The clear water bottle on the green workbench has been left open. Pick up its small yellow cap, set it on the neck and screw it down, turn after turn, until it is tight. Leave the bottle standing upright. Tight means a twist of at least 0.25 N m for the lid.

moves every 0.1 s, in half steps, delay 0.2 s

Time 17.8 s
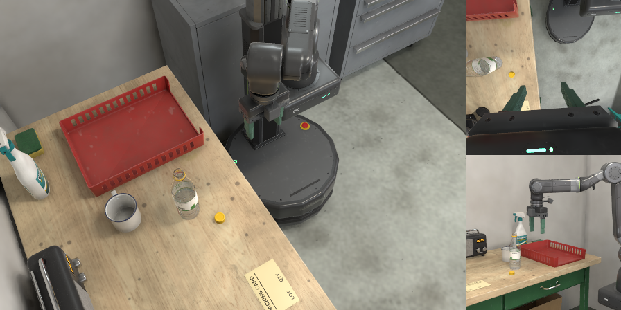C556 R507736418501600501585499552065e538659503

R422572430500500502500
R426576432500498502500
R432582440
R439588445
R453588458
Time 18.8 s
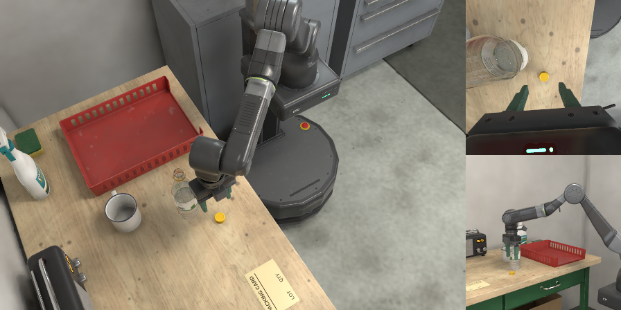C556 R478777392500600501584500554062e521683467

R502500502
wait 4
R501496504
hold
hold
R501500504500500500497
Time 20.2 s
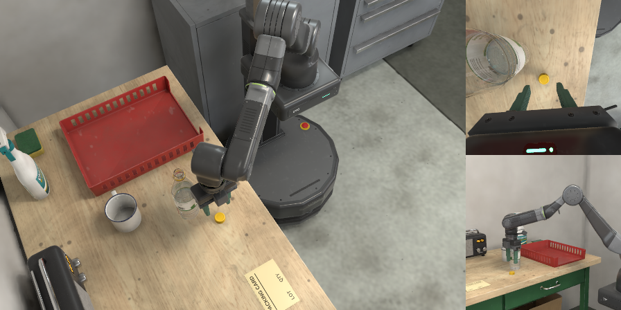C556 R479783392500600501584500554053e520685465

R502554502
R502540502
R502526502
hold
R500502502
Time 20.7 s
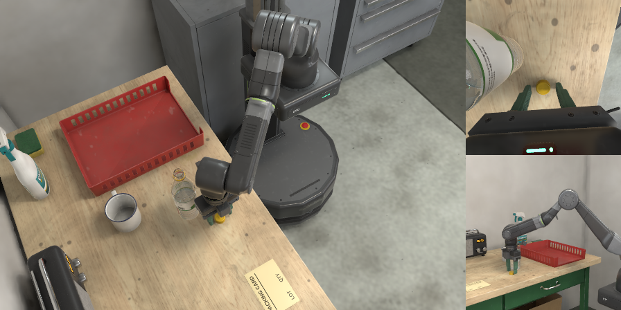C556 R479796392500600501584500554050e519690461

hold
R501498504498500500460
R501498504498500500460
R500496502500500500460
R500498502500500500460
R502498502500500500490
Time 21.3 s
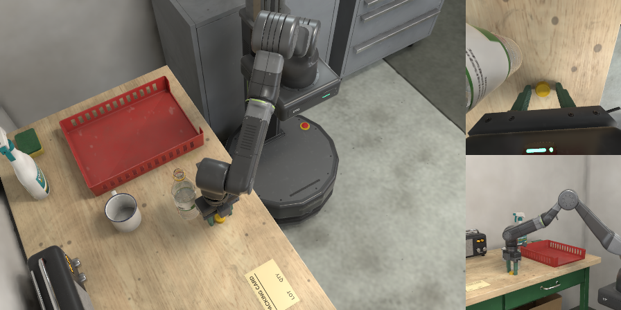C556 R479797392500600500584500554032e519690461

R502498502500500500490
R502498502500500500490
hold
hold
hold
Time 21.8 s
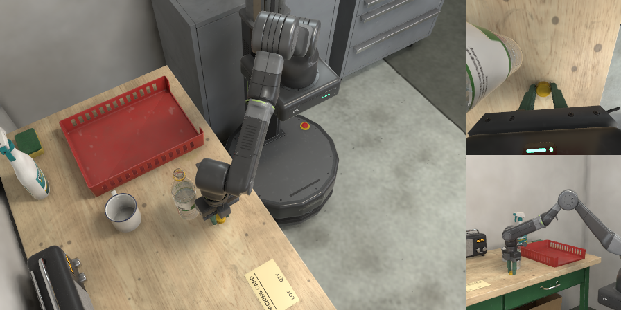C556 R479797392500600500584500554031e519690461

hold
R500480502
R500456502500498500500
R502426502500480500500
R502406502500460500500
R502388502500442500500
R499382504500428500500
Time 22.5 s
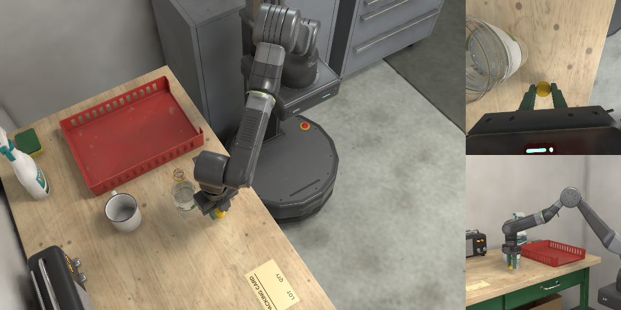C556 R479782392500600500575500566031e521685465

R499380504500424500500
R497380504500424500500
R493380505500424500500
R480388508500424500500
R454412517500424500500
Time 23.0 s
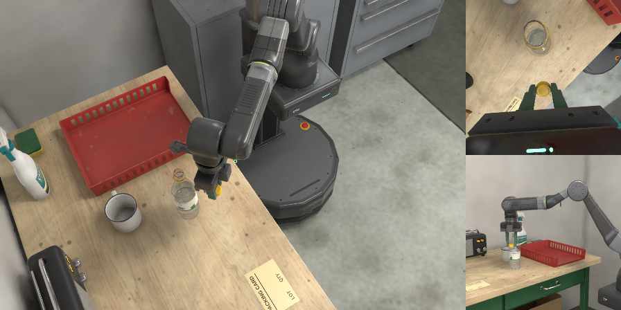C556 R478750392500600500516500599031e523678473

R428444524500428500500
R421480527500438500500
R430504525500450500500
R447512518500462500500
R465510511500474502500
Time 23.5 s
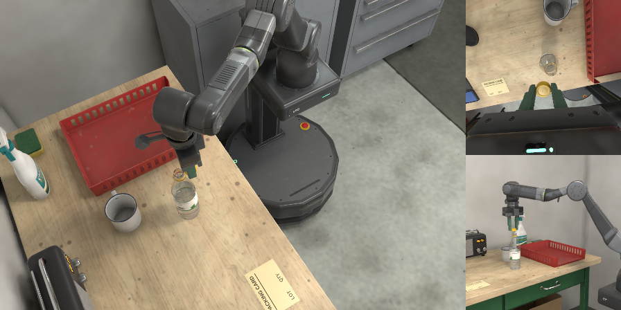C556 R461738397500600500456500590031e515680473

R484504509500486502500
R497500505
hold
hold
R502508500
R500516500
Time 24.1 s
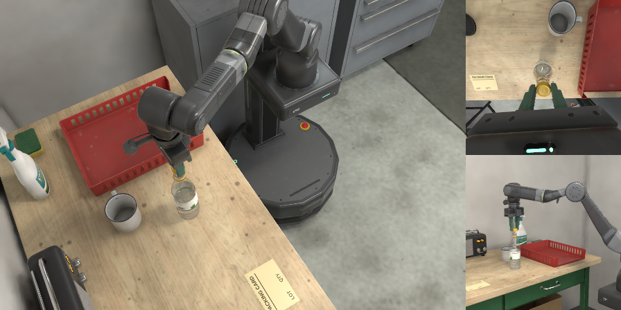C556 R456740399500600500445500583031e512681473

R500516502
R502512502
R502510502
R502510502
R502510502
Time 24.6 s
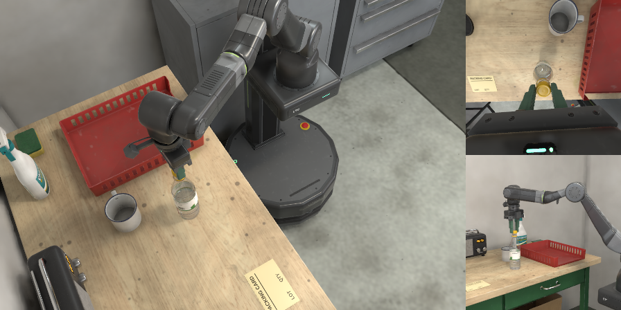C556 R456744399500600500445500583031e512681473

R502508502
R502504502
hold
hold
R502510502500524500500
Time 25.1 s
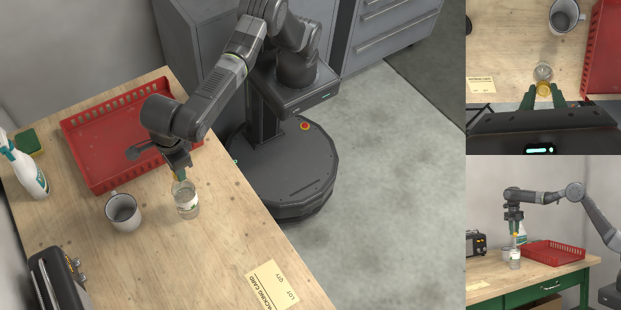C556 R456745399500600500445500583031e512681473

R502514502500550500500
R500516502500578500500
R500520502500600498500
R502520502500612498500
R502520502500614500500
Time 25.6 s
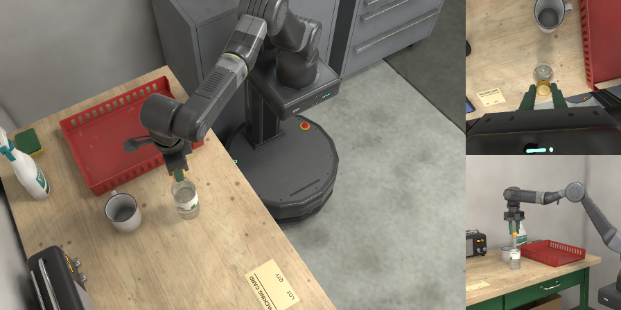C556 R456745399500600500486500599031e512681473

R502522502500612500500
R502522502500612500500
R502522500500614498500
R502522500500614498500
R502522500500612498500
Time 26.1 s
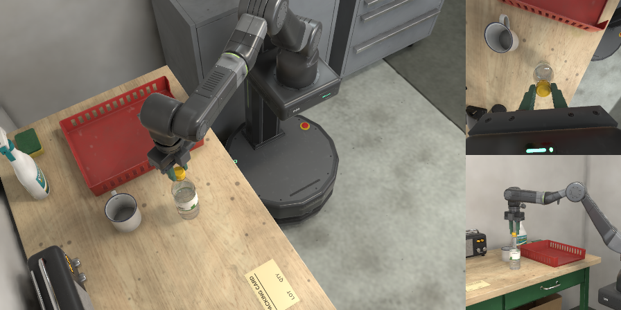C556 R456745399500600499578501562031e512681473

R504524501502612498500
R502524500502614498500
R502524500500614498500
R502526500500612498500
R502528500502612498500
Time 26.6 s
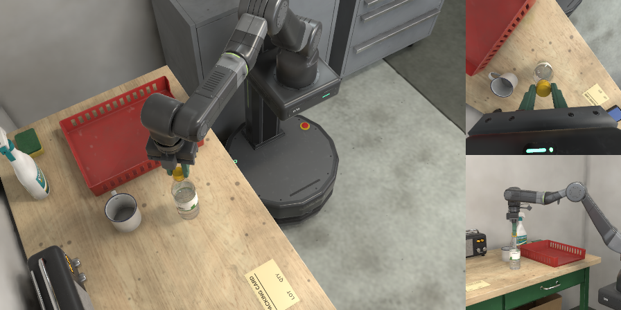C556 R457746399500600499593500463031e512681473

R502530498502614498500
R502532498500614498500
R502534498500612498500
R500536498501610496500
R500536498501606496500
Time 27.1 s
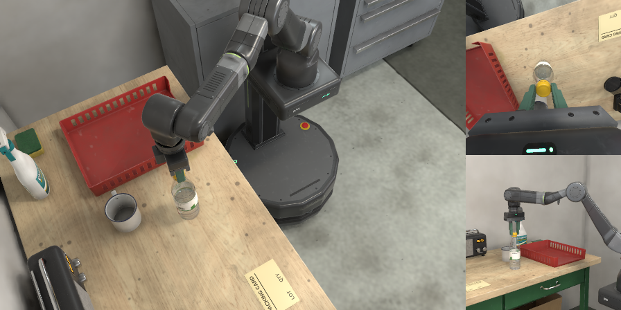C556 R457746399499600499504499400031e512681473

R500538498503598496500
R500538498502586498500
R500536498502578498500
R500534498502570498500
R500530500500562498500
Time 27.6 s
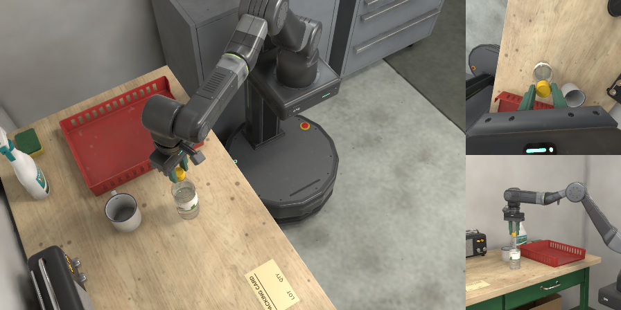C556 R457747398499600499432499427031e512681472

R500528500500552498500
R502526500500540498500
R502526500500524498500
hold
hold
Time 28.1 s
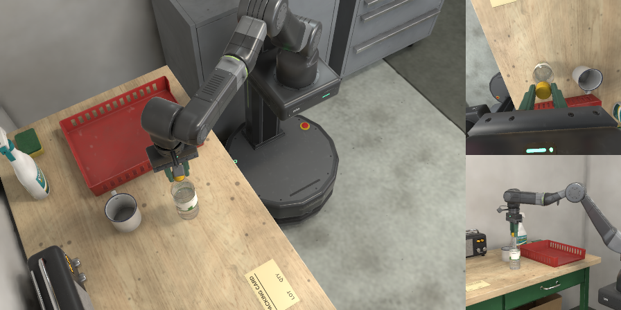C556 R456748398500600499406499465031e512682472

R502520500
R502514500
R502508502
R502504502502502500525
R501502504
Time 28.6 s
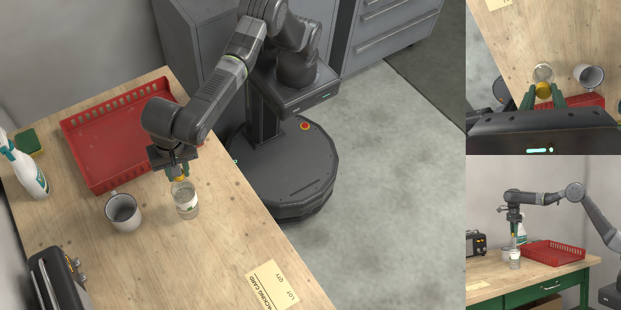C556 R456748398500600499406500467030e512682473

hold
hold
hold
hold
R502496502500500500506
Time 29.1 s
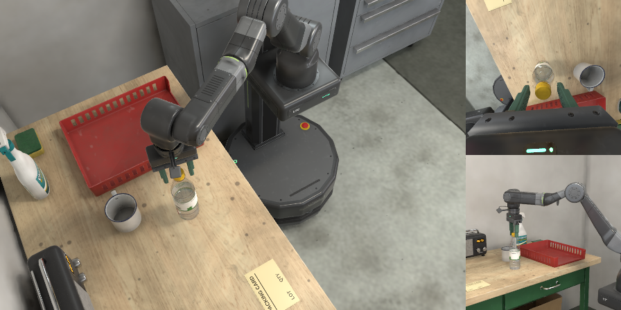C556 R456748398500600500406500467055e512681473

R502486502
R502472502500500500513
R505454507
R511446516500500500519
R525450540
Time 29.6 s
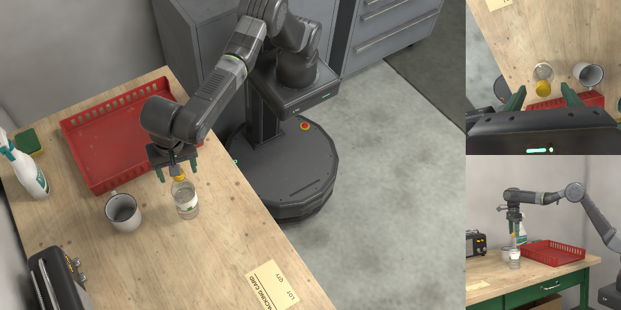C556 R457743399500600500406500467074e512681473

R539462563500500500516
R546472574
R545480572
R537486560
R528490544
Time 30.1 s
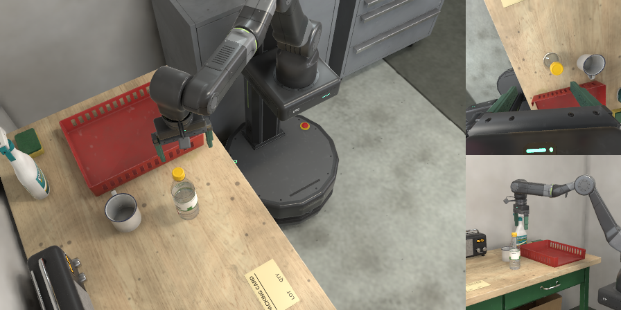C556 R465734412500600500405500467110e521668489

R515494525
hold
R502500502
hold
hold
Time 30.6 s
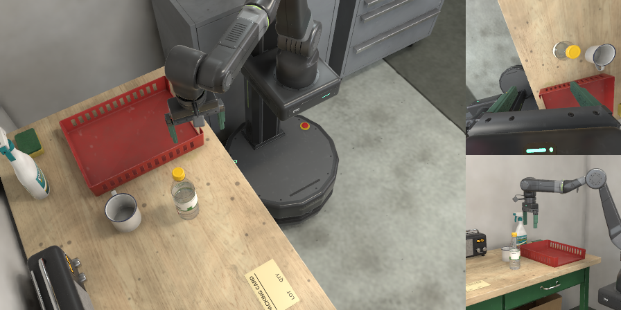C556 R470732420500600500406500467110e524664494

hold
R496500491500500500467
R486504479500500500460
R475508460500500500460
R467510449498500500460
R463512440498500500460
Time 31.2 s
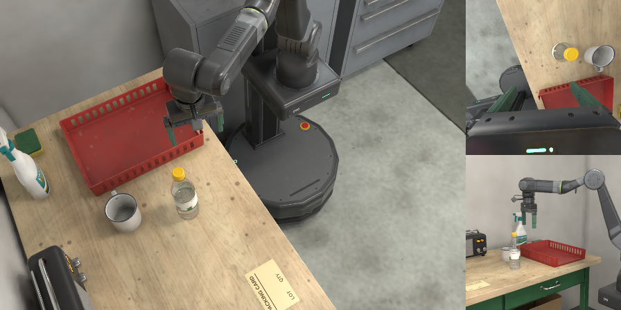C556 R468733416500600500406500467093e521667489

R461512439500500500460
R465520448500500502460
R475530462500500502466
R488530479
R495524493
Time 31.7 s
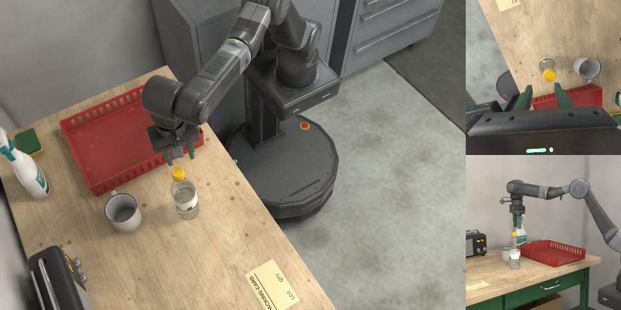C556 R457738400500600501406500467030e513680474

R500516500
R502512502
R502514502
R502516502
R500522500
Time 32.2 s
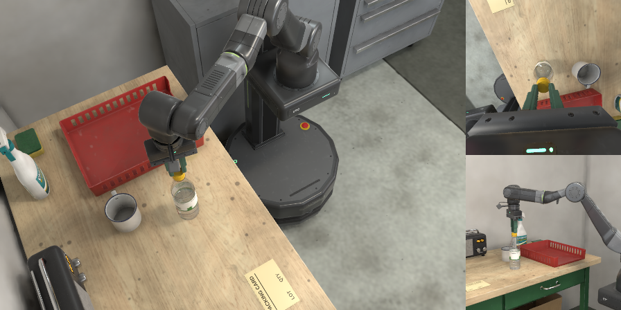C556 R456743399500600500406500467021e512681473

R500530500
R500536498
R500540498502504498500
R500542498502510498500
R500542498502518498500
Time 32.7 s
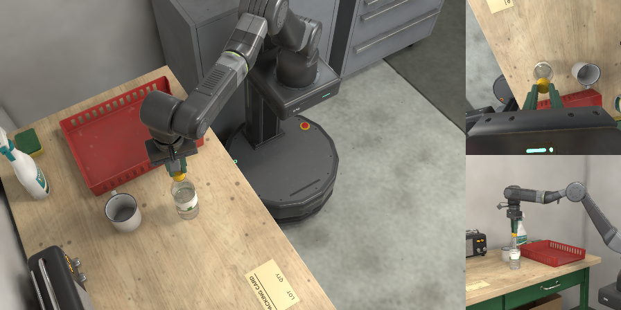C556 R456743398499600499405499468021e512681473

R500542498502524498500
R500542498502524498500
R500542498502520498500
R500542498502516498500
R500542498502512498500
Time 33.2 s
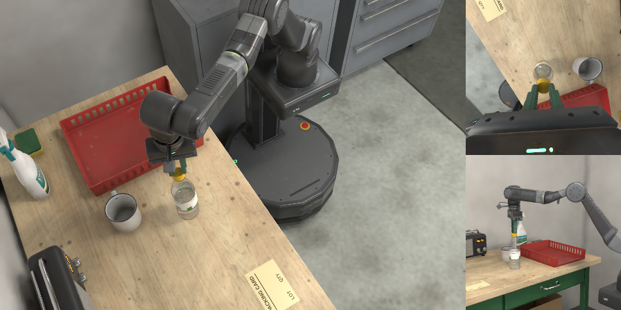C556 R456743399499600499401499484021e512681473

hold
hold
R500530500
R500520500
R502508502
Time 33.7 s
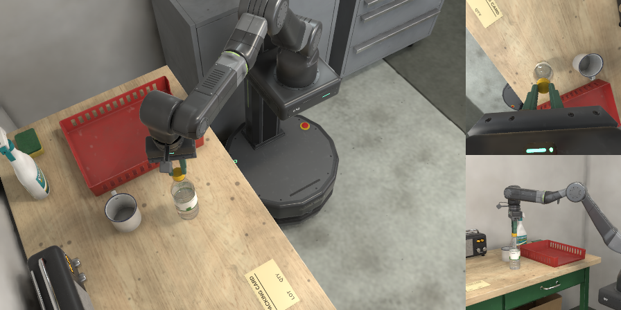C556 R456743399499600499401499488021e512681473

R501496504
R501482504
R503468507500500500516
R513460519
R522460533500500500540
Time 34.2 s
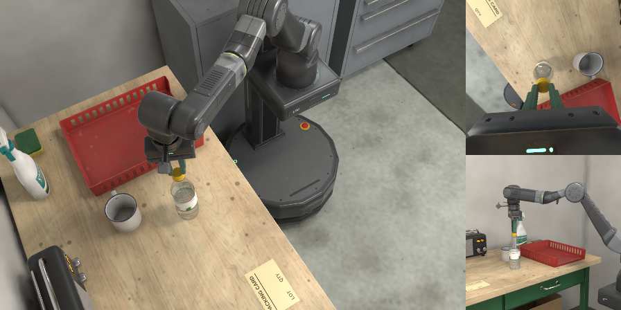C556 R456740399500600500401500489021e512681473

R534464554500500500540
R542468567500500500540
R543470570500500500540
R541474563500500500540
R530482547500500500540
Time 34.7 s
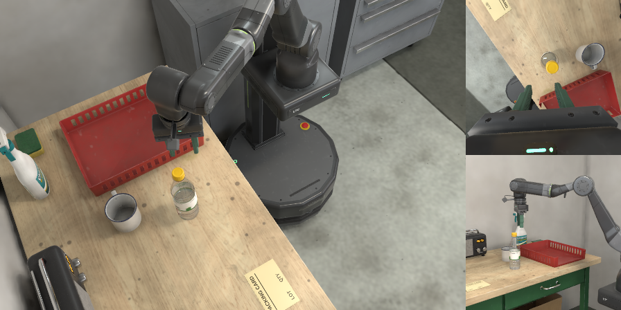C556 R464732411500600500401500489062e520669487

R520488533500500500540
R511494516500500500534
hold
hold
hold
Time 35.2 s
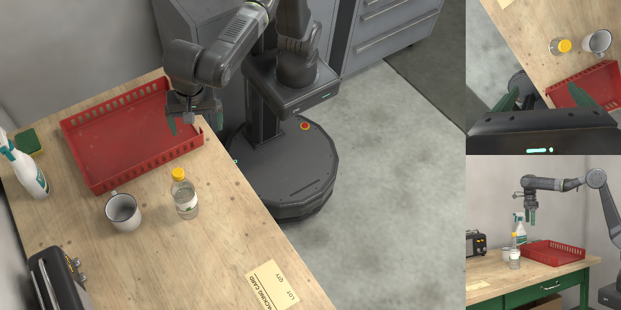C556 R470728420500600500401500489101e524664495

hold
hold
hold
hold
hold
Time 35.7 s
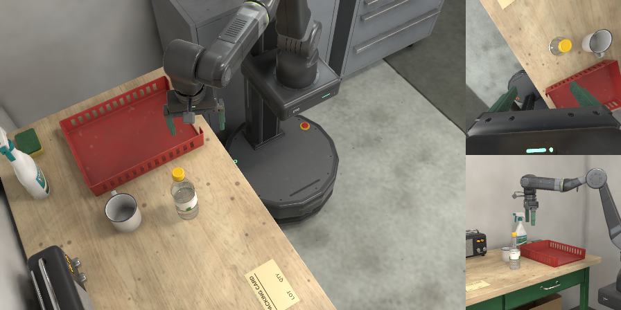C556 R470728420500600500401500489110e524664495

hold
hold
hold
hold
hold
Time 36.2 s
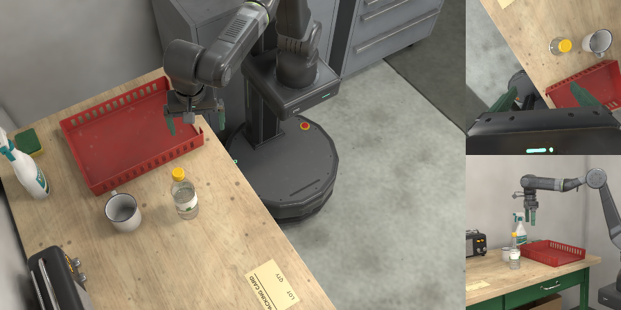C556 R470728420500600500401500489110e524664495

done
